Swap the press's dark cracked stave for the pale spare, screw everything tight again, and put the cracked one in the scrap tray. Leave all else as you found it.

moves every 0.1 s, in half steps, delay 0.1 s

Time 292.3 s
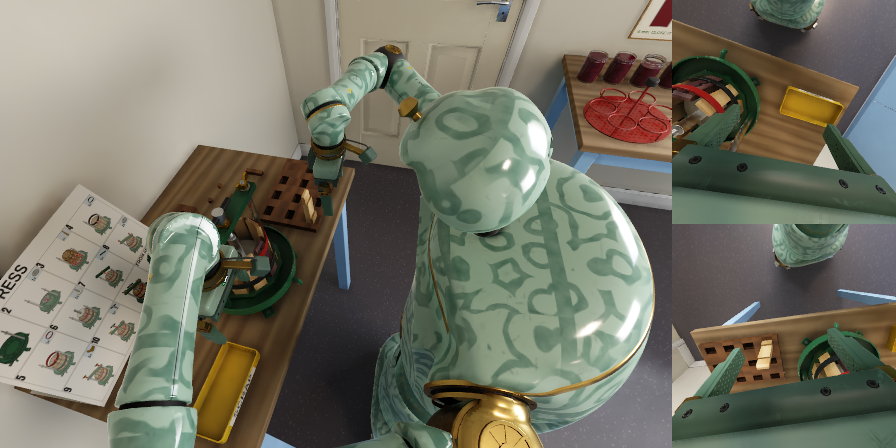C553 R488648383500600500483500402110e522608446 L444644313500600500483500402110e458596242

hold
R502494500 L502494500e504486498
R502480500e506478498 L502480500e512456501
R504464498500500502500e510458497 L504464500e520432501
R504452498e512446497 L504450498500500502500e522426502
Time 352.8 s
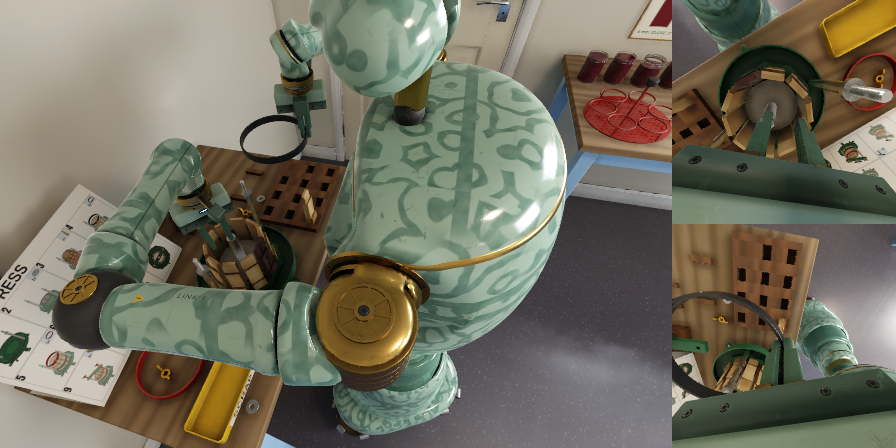C553 R473641424500600499599500511003e524601476 L429654356505599490410500456030e425593290

R515602539e562530499 L554500504512570501500
R515604539 L554500504512568501500
R515604539 L548500503512560501500e503532490
R515604539 L536500501508546499500e504530494
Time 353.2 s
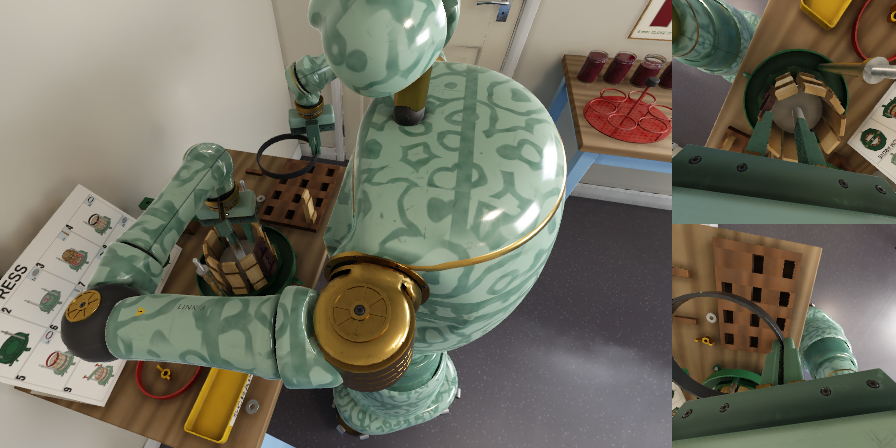C553 R476664433501600499599499511003e536606476 L440655357500600497400500507030e425599288

R515604539 L524500500504530498500
R515600537 L514500501502516498500
R515592535
R510570527
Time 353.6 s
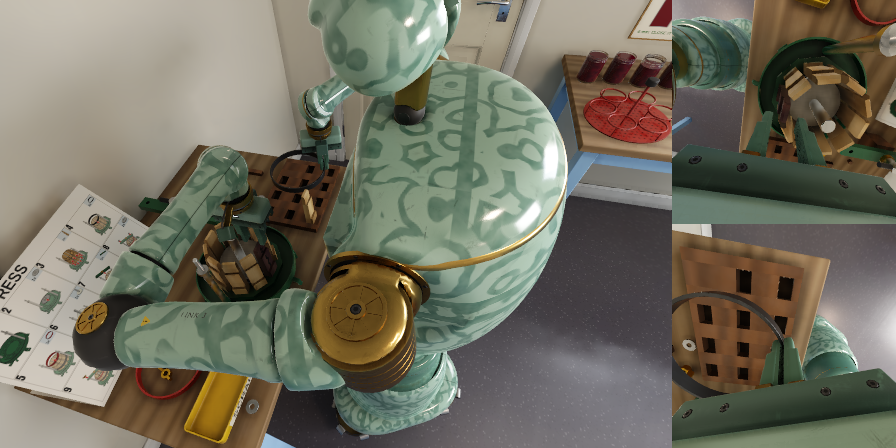C553 R480687441501600500599499511003e540609475 L444655358500600501404500527030e425602287

R507548517
R504536506
R502532502
R500524500
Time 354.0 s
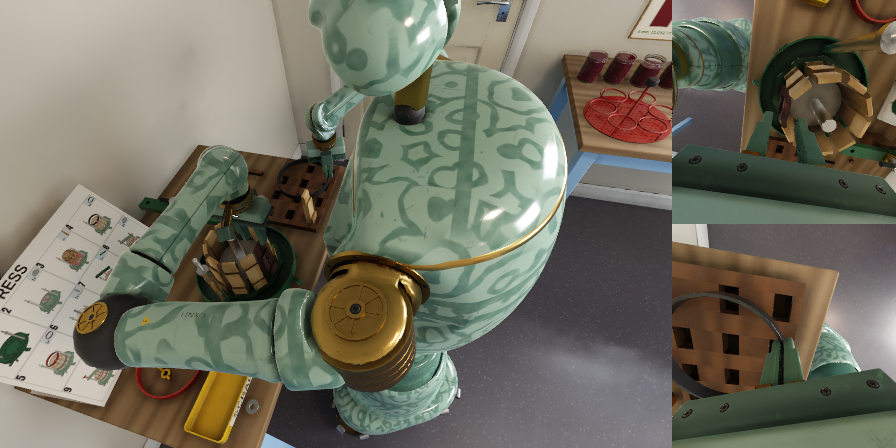C553 R481698444501600500599499511003e540613474 L444655358501600500404501526030e425602287

R500514498500500500527
R500508498
hold
hold
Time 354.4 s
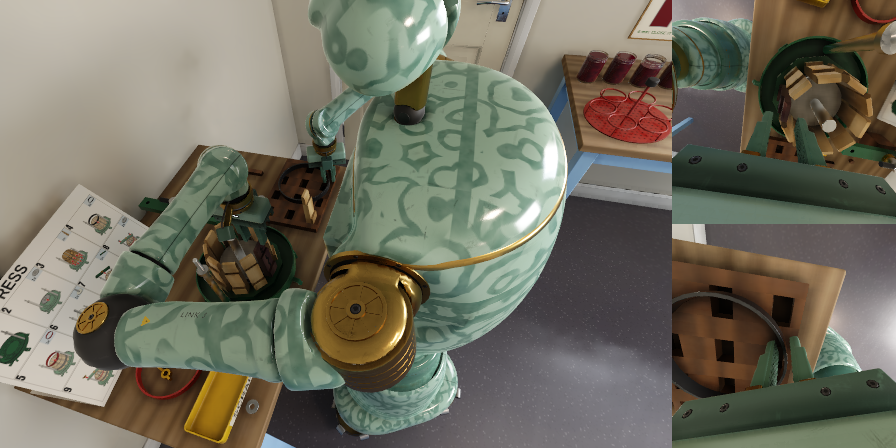C553 R481701444501600500599499511030e540614473 L444655357501600500404501526030e425602288

hold
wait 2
R502490500
R502480500
R500472500
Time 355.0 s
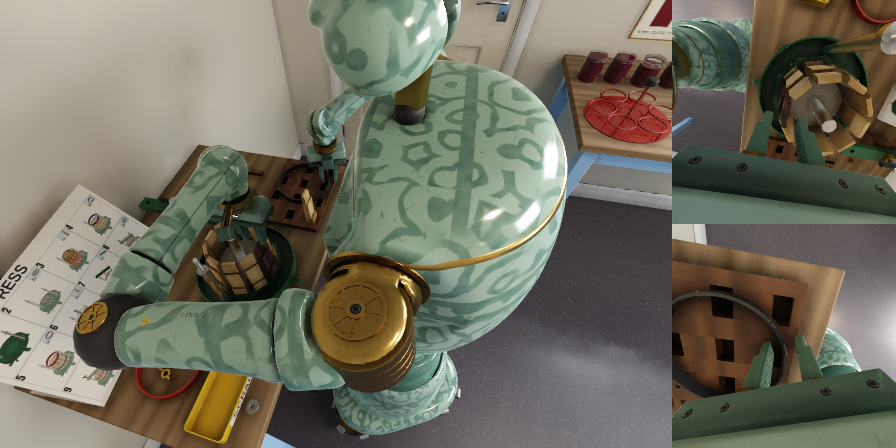C553 R481699444501600500599499511030e540613473 L444655358501600500404501526030e425602288

R498468498
R495468484500504500500
R490470467500510500500
R480460442500516500500
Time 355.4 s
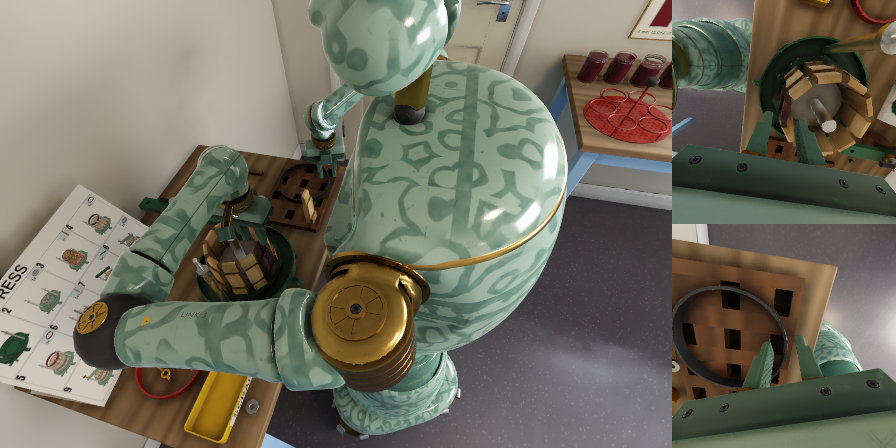C553 R480692441500600500600500508030e540612474 L444655358501600500404501526030e425602288

R474446422500522500500
R469434407500526500500
R467432403500528500500
R469434407500528500500
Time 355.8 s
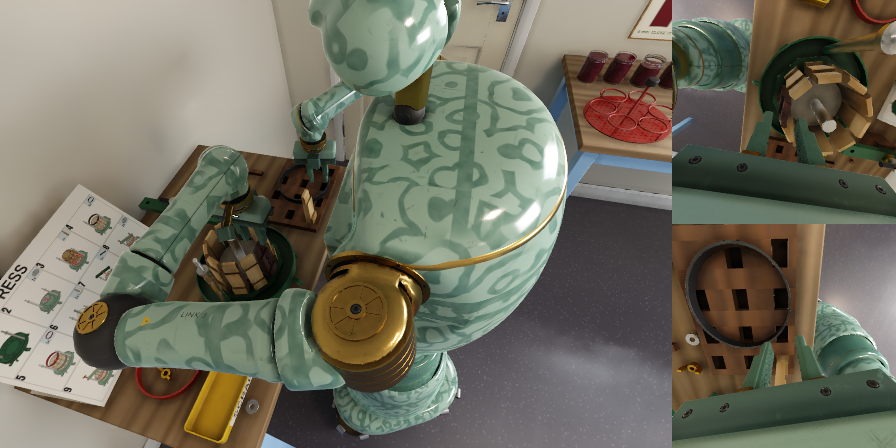C553 R473679422500600500599500489030e527620471 L444655357501600500404501526030e425602288

R470440414500526500500
R477454432500520500500
R485470455500514500500
R496484478
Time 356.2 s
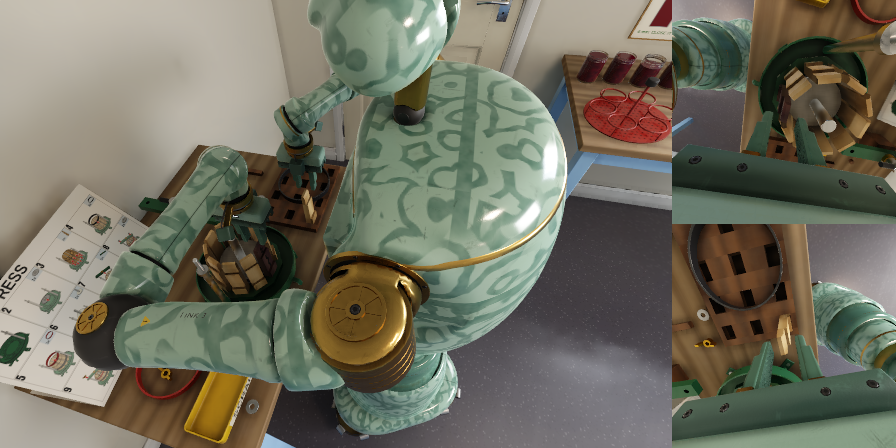C553 R468668407500600501597500474030e510622466 L444655357501600500404501526030e425602288

hold
hold
hold
R496516502 L500514500500498502500
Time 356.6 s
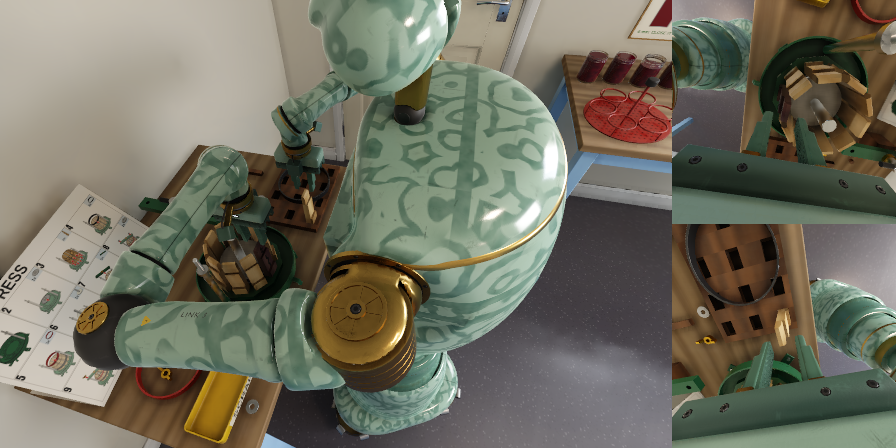C553 R468668407500600500597500474030e509622466 L444655358501600500404501526030e425602288

R494532504498500498500 L498532502
R496542504 L500546502
R498544504 L500548502
R500532502 L500534500
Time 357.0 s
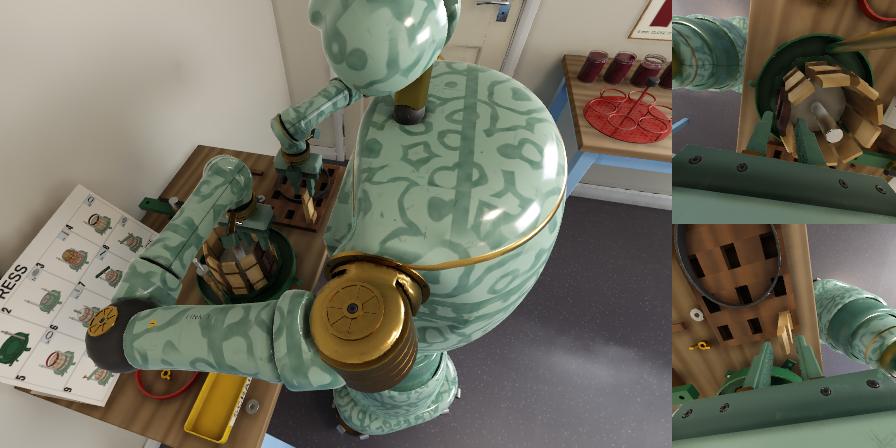C553 R467676407501600500597499474030e512626464 L444664358500600500403500525030e427608288

R500516500500500500470 L500516500500498500470
R500506498 L500506500
R500504498 L502504500
hold
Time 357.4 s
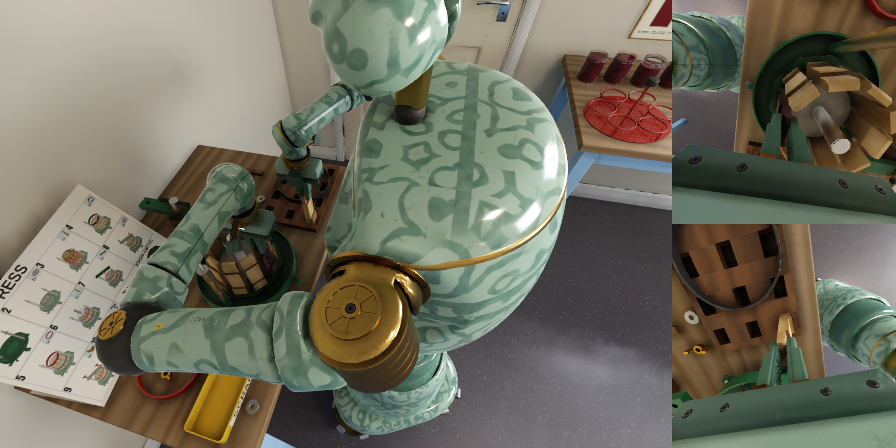C553 R467678407501600500596499474009e512627464 L444666358500600500403500525009e427609288

hold
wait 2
R502492500 L502492500
R502478500 L502480500
R500464500 L500470500
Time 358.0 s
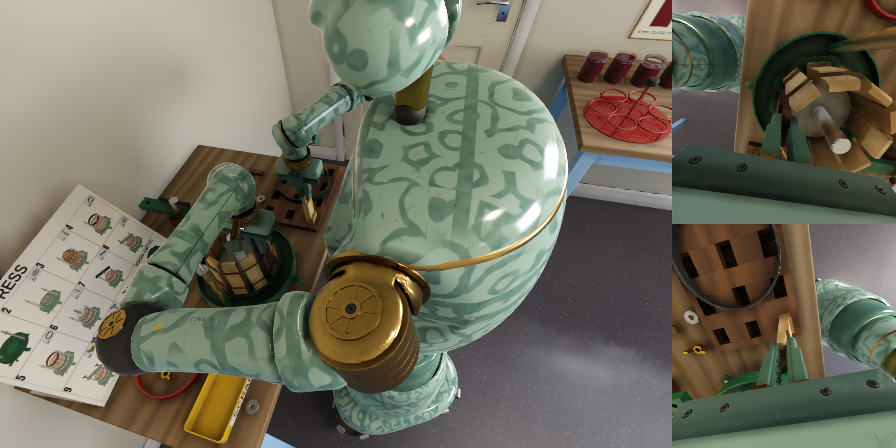C553 R467677408501600500596499474009e512626465 L444665358500600500403500525009e427608288

R500458496 L502466498
R499468480 L510466495
R495478460 L523470490e496480500
R489476429 L542472477e496480496
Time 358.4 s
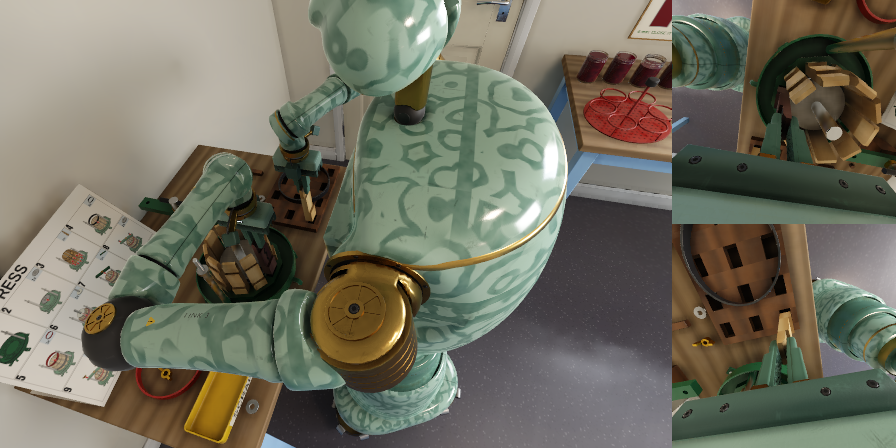C553 R467670405501600500596499474009e505623464 L446658357500600500403500525009e426603288

R485468403 L555472458e495476484
R484462389 L549486431e497484458
R485460381 L535504410e501500428
R483460378498500502500 L511526407e509522408
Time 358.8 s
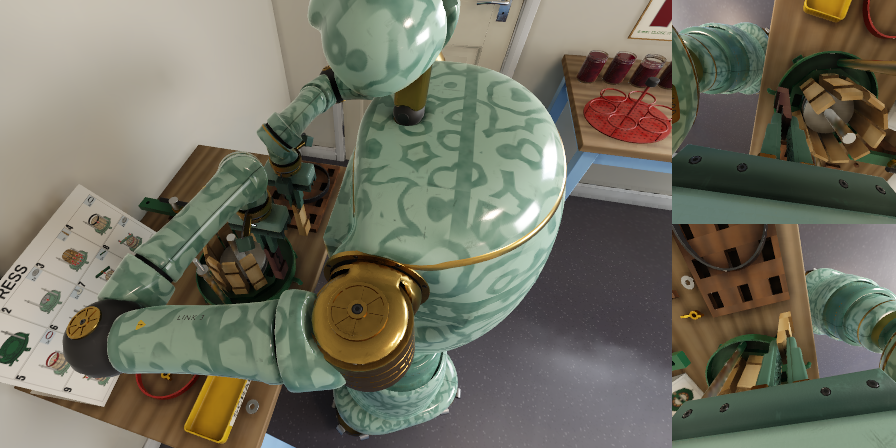C553 R463663384501600500597499474009e482620449 L455654347499600501403499525009e425600279

R481460380 L493546409498502498500e520540397
R471466398498502500500 L475564426e529554402
R458478421 L468572444
R441502458e482510451 L471560462
